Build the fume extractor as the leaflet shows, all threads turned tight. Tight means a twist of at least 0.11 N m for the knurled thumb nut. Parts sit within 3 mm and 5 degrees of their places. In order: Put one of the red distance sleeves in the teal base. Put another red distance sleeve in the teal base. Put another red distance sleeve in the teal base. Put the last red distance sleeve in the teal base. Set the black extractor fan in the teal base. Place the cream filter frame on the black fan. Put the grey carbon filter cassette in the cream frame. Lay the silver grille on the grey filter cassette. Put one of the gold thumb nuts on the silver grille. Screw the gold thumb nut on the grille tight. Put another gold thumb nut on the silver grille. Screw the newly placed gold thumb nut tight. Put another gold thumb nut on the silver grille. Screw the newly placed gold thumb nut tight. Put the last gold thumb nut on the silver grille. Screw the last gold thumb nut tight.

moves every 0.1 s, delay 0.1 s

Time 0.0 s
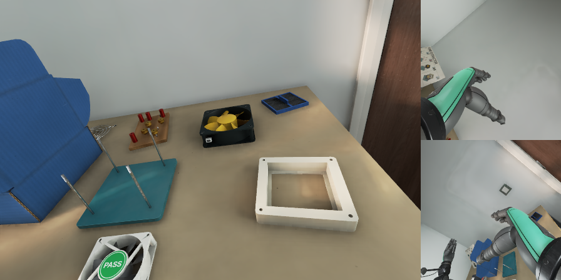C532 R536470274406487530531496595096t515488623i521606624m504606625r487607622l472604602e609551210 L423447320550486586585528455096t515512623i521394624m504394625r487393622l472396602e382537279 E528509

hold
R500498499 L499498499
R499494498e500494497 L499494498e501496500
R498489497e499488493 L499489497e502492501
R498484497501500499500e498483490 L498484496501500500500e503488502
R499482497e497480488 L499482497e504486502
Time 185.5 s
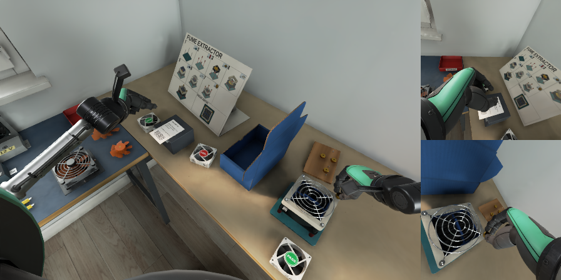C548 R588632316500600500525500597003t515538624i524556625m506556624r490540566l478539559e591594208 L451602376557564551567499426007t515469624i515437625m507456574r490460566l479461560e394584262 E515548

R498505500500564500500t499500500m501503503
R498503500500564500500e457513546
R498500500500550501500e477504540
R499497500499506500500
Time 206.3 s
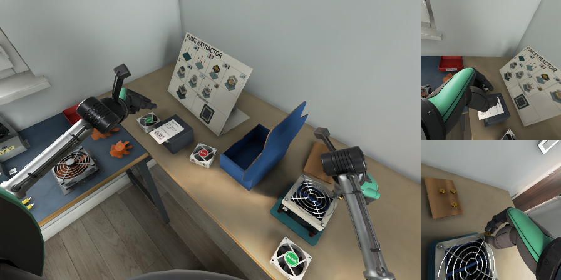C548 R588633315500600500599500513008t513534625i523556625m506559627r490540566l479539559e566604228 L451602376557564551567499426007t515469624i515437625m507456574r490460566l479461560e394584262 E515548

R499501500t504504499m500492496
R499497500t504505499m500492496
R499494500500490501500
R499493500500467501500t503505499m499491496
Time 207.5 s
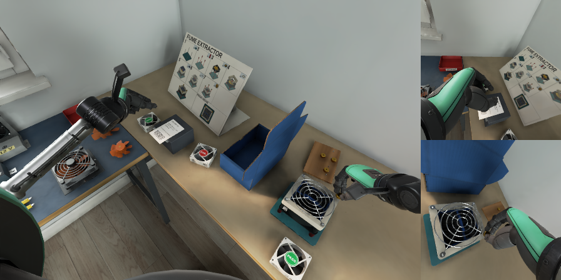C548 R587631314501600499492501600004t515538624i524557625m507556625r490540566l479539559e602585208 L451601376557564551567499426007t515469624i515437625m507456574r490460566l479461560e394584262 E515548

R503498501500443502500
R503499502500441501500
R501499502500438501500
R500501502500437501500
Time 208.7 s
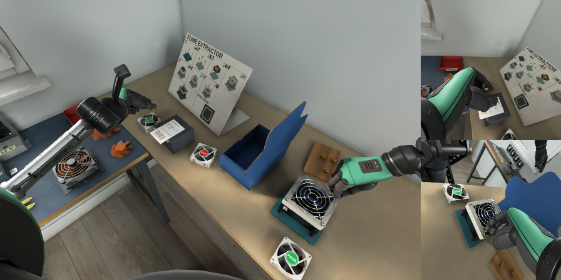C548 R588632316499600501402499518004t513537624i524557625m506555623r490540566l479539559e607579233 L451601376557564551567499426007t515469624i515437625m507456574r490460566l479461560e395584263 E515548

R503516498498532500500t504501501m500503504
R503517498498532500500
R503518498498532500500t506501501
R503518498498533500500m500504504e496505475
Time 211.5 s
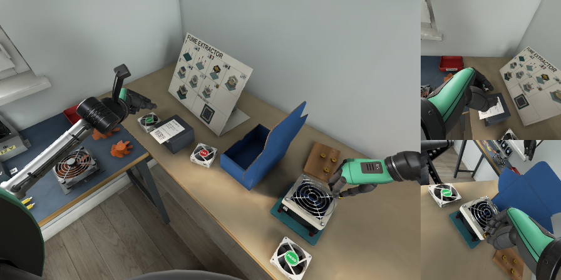C548 R588632316499600501407499536004t511537624i524557625m507555623r490540566l479539559e609579228 L451601376557564551567499426007t515469624i515437625m507456574r490460566l479461560e395584263 E515548

R504517499499533500500t507501501
R505518499498533500500t508501501
R505518498498533500500t510501501m499504505
R502517498498532501500t510499501m500502502
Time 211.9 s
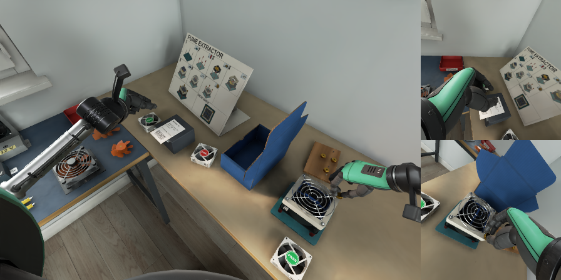C548 R589632316500600502432499574002t511539624i524557625m506557626r490540566l479539559e611578217 L451601376557564551567499426007t515469624i515437625m507456574r490460566l479461560e395584263 E515548

R499517498498532501500t509496502
R498517498498532501500t509494502i499498500m500498498
R498516498499531501500t510493503m500498498
R498516498499522502500t512493503
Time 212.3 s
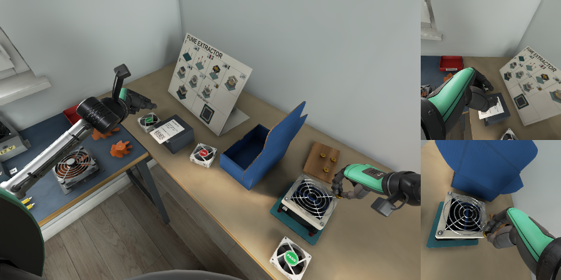C548 R589633316501600501470499595001t511542623i524557625m506558627r490540566l479539559e609579211 L451601376557564551567499426007t515469624i515437625m507456574r490460566l479461560e395584263 E515548

Rt514492503
Rt515492503i499499500
Rt516491503
R497515497t517488503i499501500m500501500
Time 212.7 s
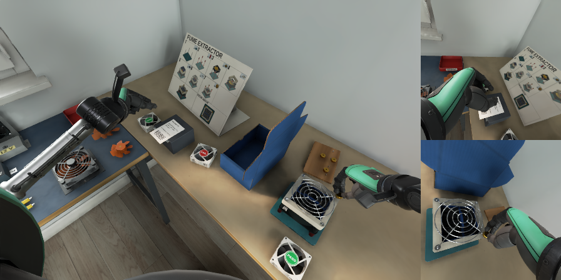C548 R589632316501600501489499599000t510541623i524556626m506557626r490540566l479539559e606581209 L451601376557564551567499426007t515469624i515437625m507456574r490460566l479461560e395584263 E515548

R497508496t518481502i499508500m500507499
R496499497t519476502i499512500m500510500
R499495509499504501500t517475502i500511500
R507491527500507500500t498493500i501504500m500504500
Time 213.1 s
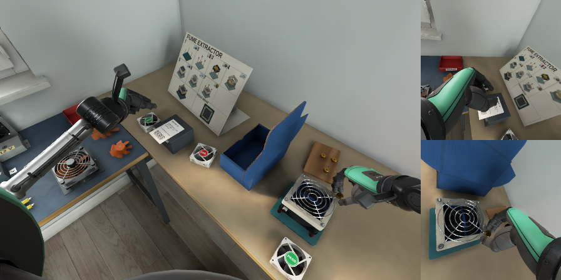C548 R588632315500600499489501599027t527523625i522566626m506565625r490540566l479539559e606581208 L451601376557564551567499426007t515469624i515437625m507456574r490460566l479461560e394584262 E515548

R511501539500509501500t488505500
R514513547500510501500t487509500i501498500
R515522550500511500500t493506499
R516526551500511500500t497505499
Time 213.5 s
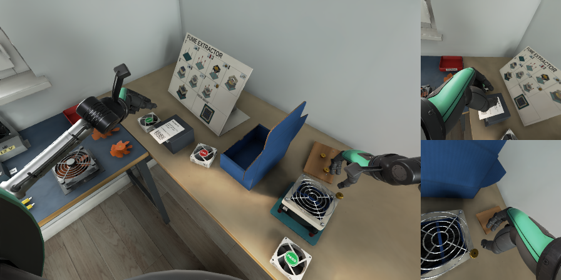C548 R593634331499600499502501600028t517524625i524567626m506567625r490540566l479539559e602586221 L451601376557564551567499426007t515469624i515437625m507456574r490460566l479461560e395584262 E515548

R516525549501511500500
R515523549501511500500
R514522547501511499500
R514520546501510499500
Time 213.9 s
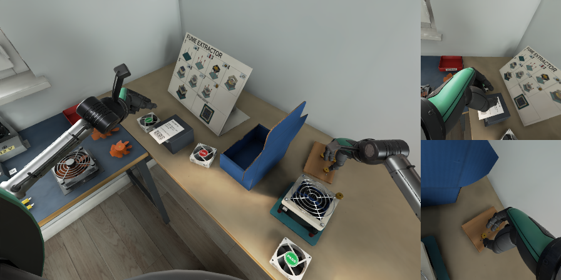C548 R599645352497600498517502599025t515527624i524567626m506567625r490540566l479539559e593589242 L451601376557564551567499426007t515469624i515437625m507456574r490460566l479461560e394584262 E515548

R512516538501509499500
R509510528501507499500
R506504515
R503501505
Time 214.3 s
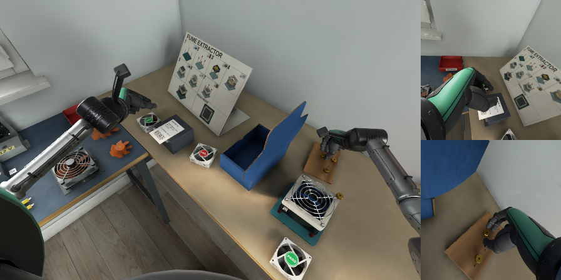C548 R603650365498600498527502596025t515527624i524567626m506567625r490540566l479539559e584582261 L451602376557564551567499426007t515469624i515437625m507456574r490460566l479461560e394584262 E515548

hold
hold
hold
hold
R500505500
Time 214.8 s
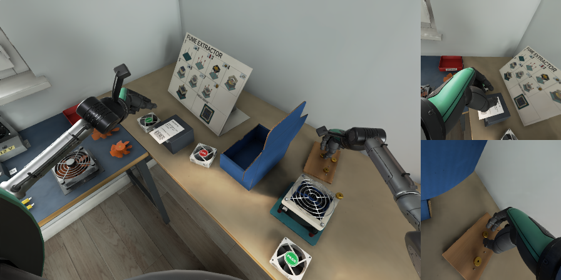C548 R603650366498600499528501596025t515527624i524567626m506567625r490540566l479539559e583581263 L451601376557564551567499426007t515469624i515437625m507456574r490460566l479461560e394584262 E515548

R500510501
R500512501
R500511501501499499500
hold
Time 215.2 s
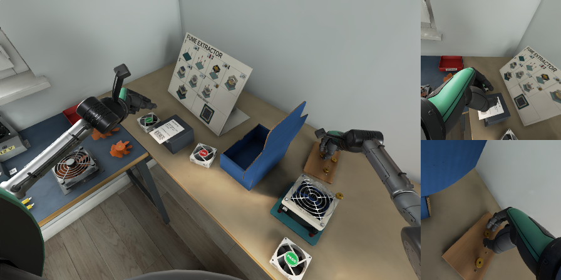C548 R604654367498600499528501596025t515527624i524567626m506567625r490540566l479539559e582580265 L451601376557564551567499426007t515469624i515437625m507456574r490460566l479461560e394584262 E515548

R500502500
hold
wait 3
R501500500t500504500i500494500m500495500
R501500501
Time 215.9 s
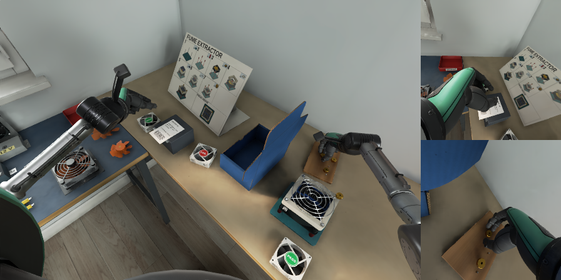C548 R604655367499600500527500596025t515527624i524567626m506567625r490540566l479539559e581580265 L451601376557564551567499426007t515469624i515437625m507456574r490460566l479461560e394584262 E515548

Rt500504500i500494500m500495500
Rt500504500i500494500m500495500
Rt500504500i500494500m500495500
Rt499500500i500493500m500495500
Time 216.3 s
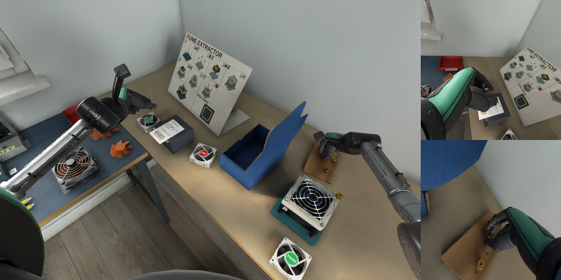C548 R604655367499600500527500596013t515532624i524559626m506561625r490540566l479539559e581580266 L451601376557564551567499426007t515469624i515437625m507456574r490460566l479461560e394584262 E515548

Rt500504499i499498499m500499499
Rt501509497i499498498m500498498r500500498l500501499
Rt502514496i498497498m500497498r500500497l501500497
Ri499495498m500495498l501500497
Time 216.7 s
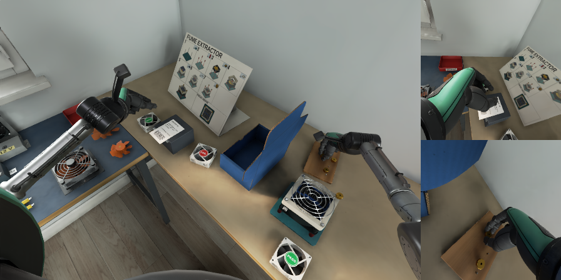C548 R604656367499600500527500596011t515532624i524557626m506559625r490540566l479539559e581580266 L451601376557564551567499426007t515469624i515437625m507456574r490460566l479461560e394584262 E515548

R500499500t501511497i499494498r500500497l501500497
Ri499493498r500500497
R500498500r500500497l500500498
R500488500r500500497l500500498
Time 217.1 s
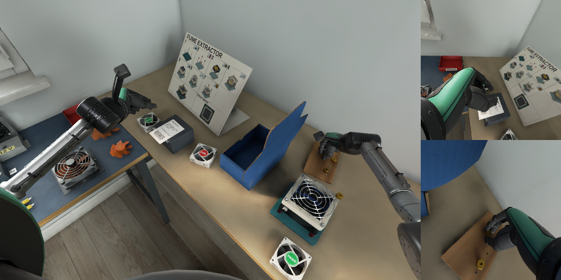C548 R604655367499600500527500596010t516533624i524557626m506559625r490540562l479539555e581580266 L451601376557564551567499426007t515469624i515437625m507456574r490460566l479461560e394584262 E515548

R499478498499498500500
R495475493500489500500r500501497l500501498
R487478487500477501500
R481482481500465501500
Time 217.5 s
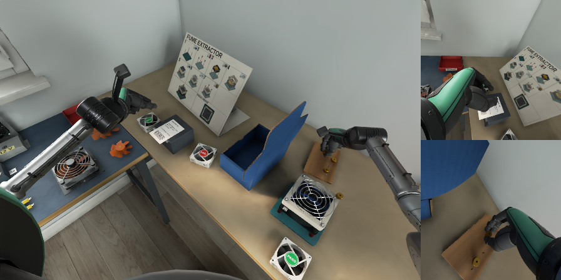C548 R603649366499600500521500598010t516533624i524557626m506559625r490540559l479540553e584582261 L451602376557564551567499426007t515469624i515437625m507456574r490460566l479461560e394584262 E515548

R476484477500458500500r500501498l500501499
R474486474500454500500
R473486473499452501500
R473485474499452501500r500502499l500501499
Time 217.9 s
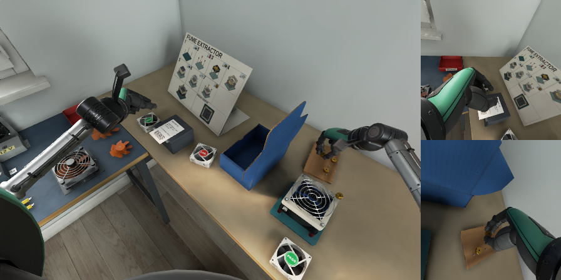C548 R594642357500600500467500595010t516533624i524557626m506559625r490542556l478541551e591583253 L451601376557564551567499426007t515469624i515437625m507456574r490460566l479461560e394584262 E515548

R473485474500452501500
R473485474500452501500
R473485474499452501500
R473485475499452501500
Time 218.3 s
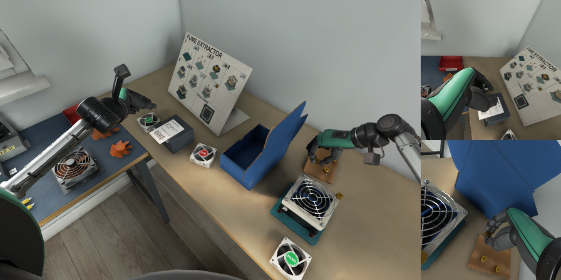C548 R583636346501600500415500553010t516533624i524557626m506559625r490543556l478542551e593581254 L451602376557564551567499426007t515469624i515437625m507456574r490460566l479461560e394584262 E515548

R474486475499454501500
R476487477499459501500
R481490481499466501500
R488499488499478501500
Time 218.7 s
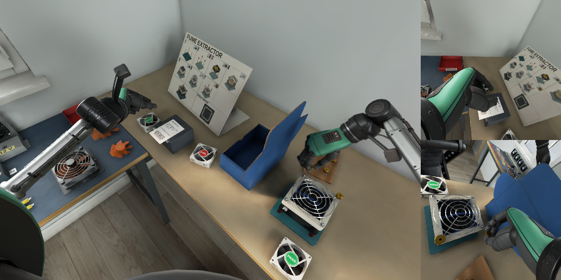C548 R573630336500600500400500493010t516533624i524557626m506559625r490543556l478542551e592578259 L451602376557564551567499426007t515469624i515437625m507456574r490460566l479461560e394584262 E515548

R493507494499488501500
R497507498
hold
R500500500500500500500
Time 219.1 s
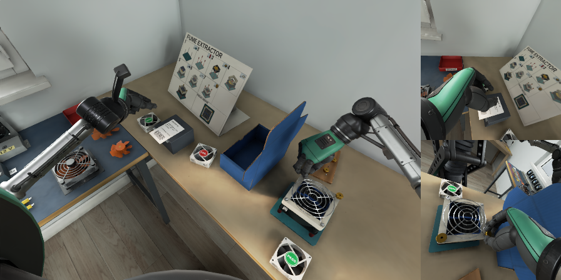C548 R569631333499600500404499471010t516533624i524557626m506559625r490543556l478542551e590577262 L451602376557564551567499426007t515469624i515437625m507456574r490460566l479461560e394584262 E515548

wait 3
R500500500
R500501501
R500502501
R500502500
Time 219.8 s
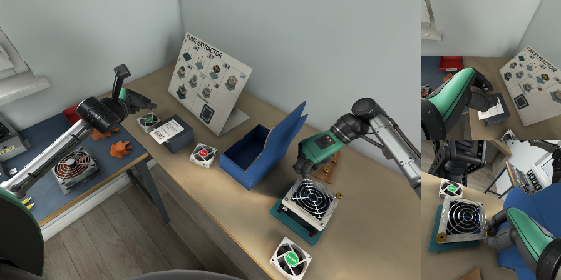C548 R569632333499600500404499471010t516533624i524557626m506559625r490543556l478542551e589577262 L451601376557564551567499426007t515469624i515437625m507456574r490460566l479461560e394584262 E515548

R500502500
R499502500
R499501500
R500501499500504500500
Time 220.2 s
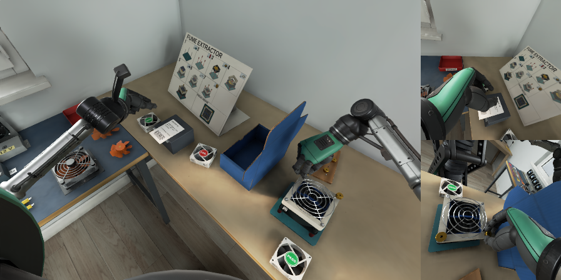C548 R569633333499600500404499472010t516533624i524557626m506559625r490543556l478542551e589577262 L451601376557564551567499426007t515469624i515437625m507456574r490460566l479461560e394584262 E515548

R500501500500524499500
R500501500500547499500
R500501499500560500500
R500500500500563500500
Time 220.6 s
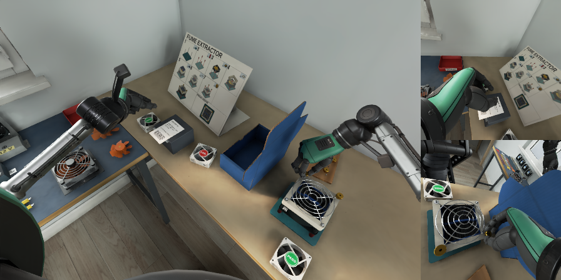C548 R569633333501600499400501503010t516533624i524557626m506559625r490543556l478542551e592582254 L451602376557564551567499426007t515469624i515437625m507456574r490460566l479461560e394584262 E515548

R500501500500564500500
R500501500500564500500
R500501500501563500500
R500501501501563500500
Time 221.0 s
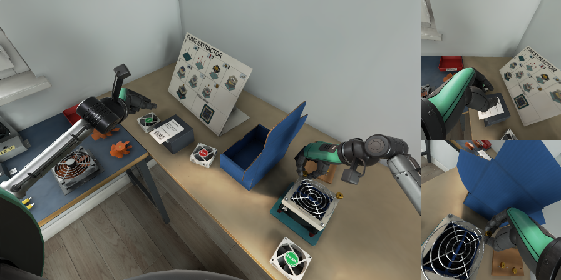C548 R569633333499600498440501580010t515533624i524556626m506559625r490543556l478542550e595590234 L451601376557564551567499426007t515469624i515437625m507456574r490460566l479461560e394584262 E515548

R500501501500563499500e459526489
R500500501500559499500
R500500501500539499500
R500500500500517499500
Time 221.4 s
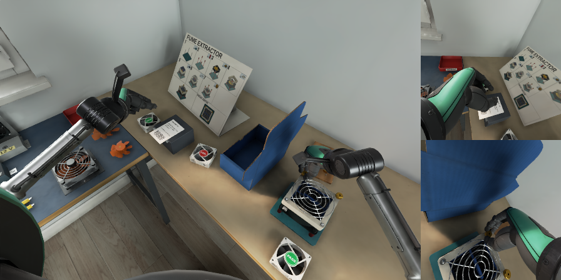C548 R569633333498600499522502598010t514533624i524556626m506559625r490543556l478542550e581599228 L451602376557564551567499426007t515469624i515437625m507456574r490460566l479461560e394584262 E515548

R501500500t503511497m500494497
hold
hold
R500500500
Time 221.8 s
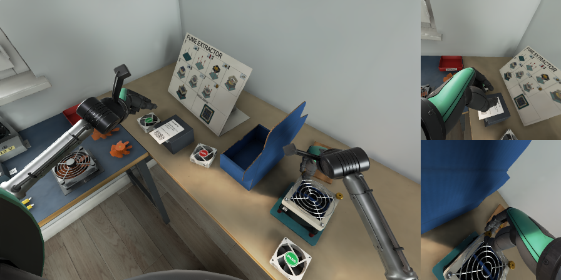C548 R569633333498600499536501593010t515533624i524556626m506559625r490543556l478542550e577601228 L451602376557564551567499426007t515469624i515437625m507456574r490460566l479461560e394584262 E515548

Rt501506498i499497499m500497499
Rt499500500i500499500m499500500
Rt500499500i500501500m500501500
Rt500499500i500502500m500502500
Rt500498500i500503500m500502500
Rt500497500i500503500m500503500
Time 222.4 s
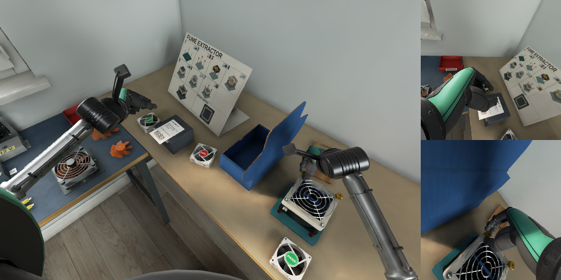C548 R569633333498600499536501593013t515531625i525558626m506560625r490543556l478542550e578601229 L451602376557564551567499426007t515469624i515437625m507456574r490460566l479461560e394584262 E515548

Ri500503500
Rt500497500
hold
Rt501497500
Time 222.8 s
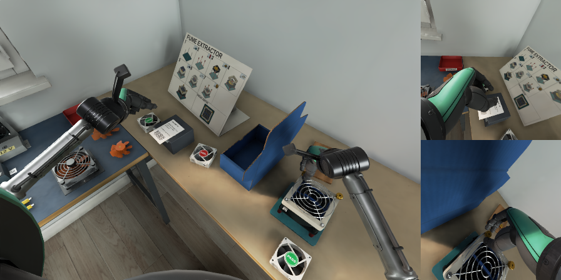C548 R569633333498600499536501593019t515529624i525561626m506563625r490543556l478542550e578601229 L451602376557564551567499426007t515469624i515437625m507456574r490460566l479461560e394584262 E515548

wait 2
R500498500
R500495500
R500491500t500500501i500501500r500499501l500499501
R500490500t499503500i499503500r500499502l501497503
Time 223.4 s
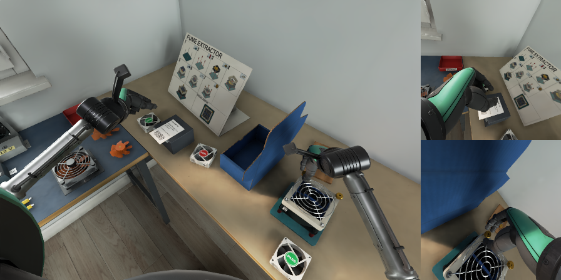C548 R569632333498600499536502593021t516526624i525562626m506563625r490543556l478542551e578601229 L451602376557564551567499426007t515469624i515437625m507456574r490460566l479461560e394584262 E515548

R500492500r500498506l500499504
R500496500i500501500r500499504l500499503
Rr500499507l501499505
Rl501499504
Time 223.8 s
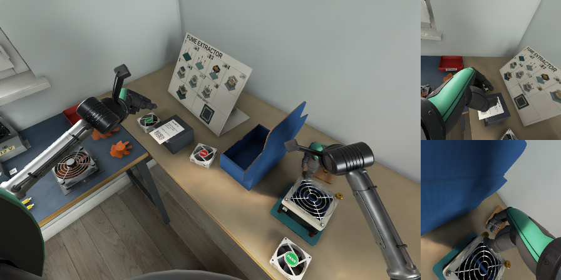C548 R569630333498600499536501593019t515529624i524564626m506563625r490541561l478540555e578600229 L451602376557564551567499426007t515469624i515437625m507456574r490460566l479461560e394584262 E515548

Rm500501500r500499503l501500504
Rr500500502
Rl500500501
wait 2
R500499499500498500500t500505500i499493499m500495500
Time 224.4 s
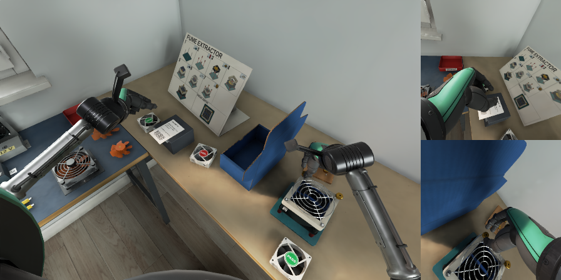C548 R569630333498600499536501593020t515529624i524564626m506564625r490541566l479539559e578600229 L451602376557564551567499426007t515469624i515437625m507456574r490460566l479461560e394584262 E515548

R500498498501493500500
R501498498501474500500i500494500m500495500
R501500498500452500500t500504500m500496500
R502500499500440500500t500504499i500499499m500498499
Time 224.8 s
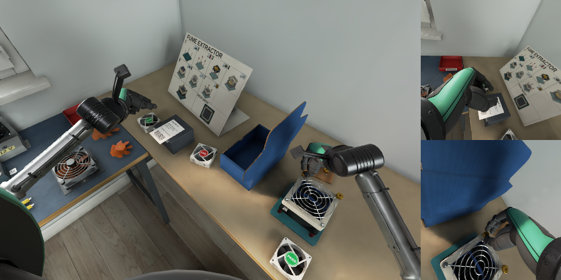C548 R569629333499600499512501599009t515534624i524557625m506559625r490541566l479539559e582599228 L451602376557564551567499426007t515469624i515437625m507456574r490460566l479461560e395584262 E515548

R503499500501437500500t502517495i498492497m499492497r500500498l500500498
R502499501501437501500t500501500i500499500m500499500r500499500l501500500e524477526
R502498501501437501500t501508497i499495499m500496498r500500498l500500499
R500499501500437502500t499495502i501503501m501503502r500500501l500500501
